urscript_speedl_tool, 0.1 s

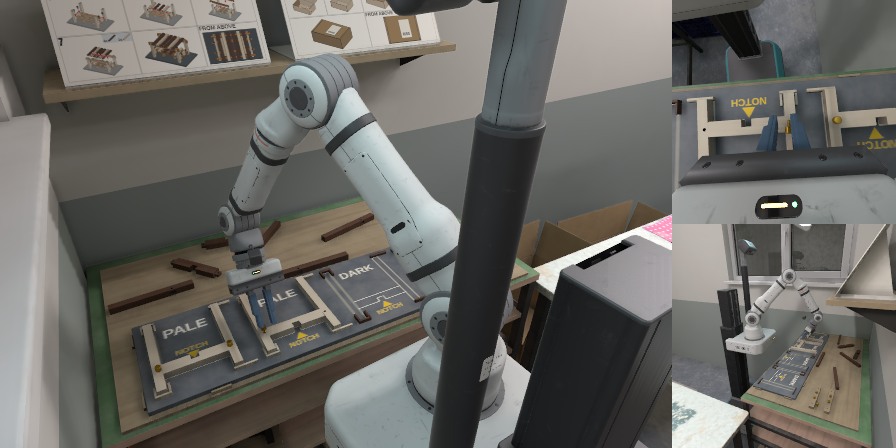R -158 680 743, 23 87 -44, -89 0 -46, 18. Base. Camera 751, -1 51 86, 100 1 0

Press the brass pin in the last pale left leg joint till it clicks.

speedl(in_tool([-0.016, -0.007, 0.036, 0.00, 0.00, 0.00]), a=5)
rq_move(214)
set_base([0.000, 0.000, 0.00])
